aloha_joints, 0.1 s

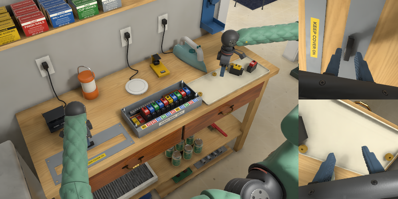R joints 120 54 -107 118 -72 88 26, 657 -234 109, 0 1 -100, -58 82 1, 56. L joints 126 73 -123 100 -80 90 -69, 714 587 54, 0 0 -100, 100 -4 0, 28. Torso joints 512. Base. Camera -67 719 1066, 59 -37 -72, -56 -83 -3
[2.203, 1.278, -2.139, 1.738, -1.396, 1.576, -1.197, 0.25, 2.087, 0.942, -1.869, 2.061, -1.251, 1.534, 0.455, 0.51, 0.512, 0.000, 0.000, 0.000]

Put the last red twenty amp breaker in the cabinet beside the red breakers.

[2.202, 1.278, -2.139, 1.737, -1.397, 1.576, -1.197, 0.25, 2.108, 1.055, -1.895, 2.070, -1.280, 1.572, 0.480, 0.51, 0.512, 0.000, 0.000, 0.000]
